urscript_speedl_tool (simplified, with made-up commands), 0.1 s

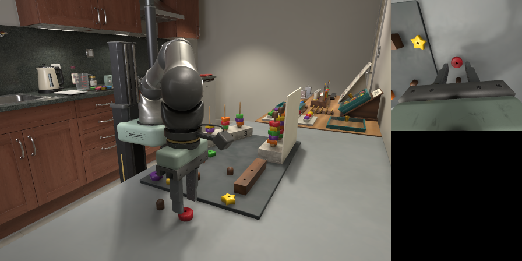R -26 274 437, 0 100 0, -51 0 -86, 40. Base. Camera 314, 0 28 96, 100 2 0

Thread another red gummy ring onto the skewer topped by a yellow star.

speedl(in_tool([-0.002, 0.000, 0.056, 0.00, 0.00, 0.00]), a=5)
rq_move(161)
set_base([0.000, 0.000, 0.00])
